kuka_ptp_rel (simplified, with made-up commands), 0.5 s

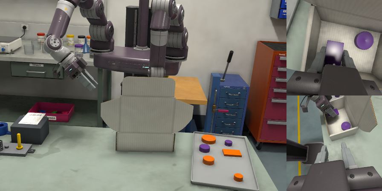R joints 8 42 6 96 -130 -62 41, 472 -93 221, -10 69 -71, 99 13 -1, 36. L joints -8 43 18 119 24 -24 -1, 443 174 66, 38 11 -92, 27 -96 -1, 43. Torso joints 807. Base. Camera 1712 343 657, -93 -17 -34, -20 98 5

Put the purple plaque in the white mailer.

R: PTP_REL {A1 -0.05, A2 -0.08, A3 0.05, A4 0.12, A5 0.07, A6 0.08, A7 -0.06}
L: PTP_REL {A1 -0.10, A2 5.05, A3 1.84, A4 -3.98, A5 -1.73, A6 -2.58, A7 2.07}
L: GRIP(54.3)
